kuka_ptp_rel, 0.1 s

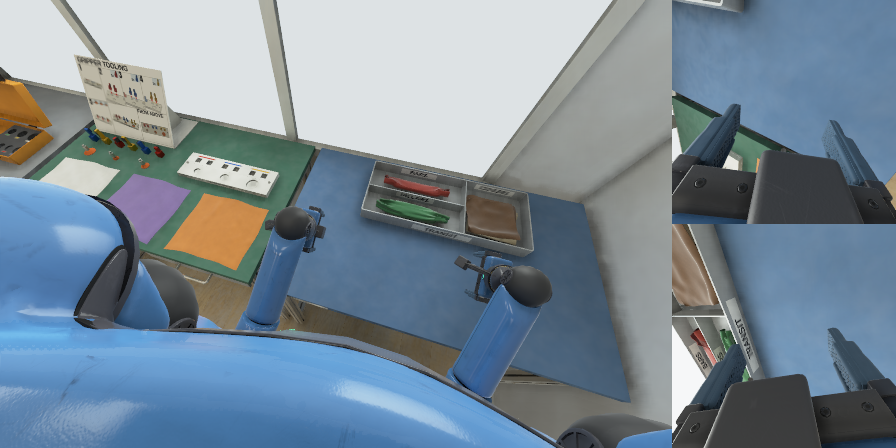R joints 13 -10 133 6 -98 79, 433 -276 140, 44 0 -90, -90 0 -44, 94. L joints -6 -11 134 -3 -97 -85, 431 189 140, 44 0 -90, -90 -1 -44, 94. Torso joints 715. Base. Camera 94 20 805, 49 15 -86, 29 -96 0

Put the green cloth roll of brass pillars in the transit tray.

R: PTP_REL {A1 0.39, A2 -0.44, A3 0.48, A4 0.18, A5 -0.09, A6 -0.31}
L: PTP_REL {A1 0.40, A2 -0.60, A3 0.59, A4 0.18, A5 0.01, A6 -0.34}
